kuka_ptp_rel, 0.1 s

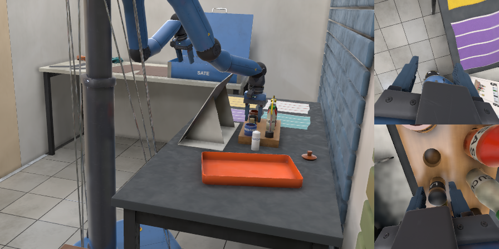R joints -16 28 49 0 -78 -36, 564 -75 75, -1 0 -100, 79 -62 -1, 46. L joints 31 2 121 2 -102 -5, 438 423 275, 31 15 -94, 43 -90 0, 68. Torso joints 841. Base. Camera -419 -1552 568, 39 87 -29, 92 -40 4

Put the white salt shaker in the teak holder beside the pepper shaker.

R: PTP_REL {A1 0.03, A2 -0.90, A3 3.67, A4 0.00, A5 -2.77, A6 -0.01}
